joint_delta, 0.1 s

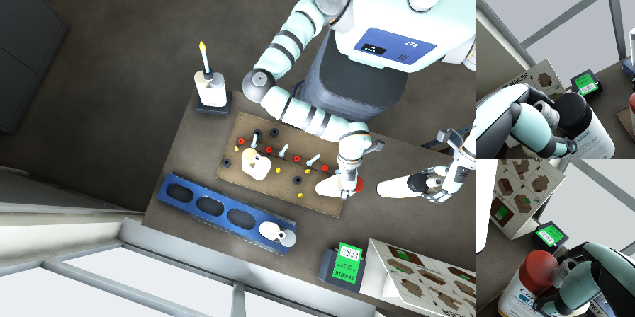R joints 87 42 -70 107 77 -83 106, 515 15 183, -4 20 -98, 98 19 0, 45, tips 13 9 105, 17 67 105, 3 67 105. L joints 110 80 -82 129 99 -88 123, 477 178 303, 5 -20 -98, -96 -26 0, 44, tips 11 -10 105, 15 -66 105, 4 -66 105. Torso joints 227. Base. Camera 719 -273 1061, -20 -7 -98, -31 95 0

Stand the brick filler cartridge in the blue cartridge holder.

R519508507508523484511484t504542486i499473493m501485496 L503502501501504497500485t504457484i502529491m501517494 B500500500
